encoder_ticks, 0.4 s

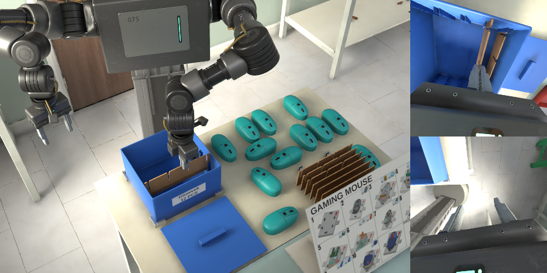R joints 133 50 -123 133 -73 21 -44, 399 -330 1105, 0 0 -100, 53 -85 0, 68. L joints 104 2 -115 100 -64 10 118, 471 28 965, -1 0 -100, 94 35 -1, 2. Torso joints 784. Base. Camera 1390 -48 2078, -67 11 -73, 18 98 -2
3562,2613,651,3558,1215,2281,1552,68,3227,2069,743,3188,1324,2158,3394,2,784,0,0,2048

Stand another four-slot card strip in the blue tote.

3561,2612,651,3557,1215,2282,1551,68,3163,2055,706,3152,1352,2106,3372,0,784,0,0,2048
